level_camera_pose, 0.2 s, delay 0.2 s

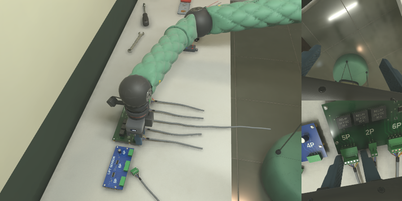R -51 709 503, 1 100 0, 19 0 98, 33. L 379 540 188, 0 100 0, -55 0 83, 110. Camera 1532, -2 73 68, 100 2 0
R487677376501600500519500598033 L595635297500600500445500583110

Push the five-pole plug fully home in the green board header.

R492676375487599502519500598033 L595635297500600500444500583110
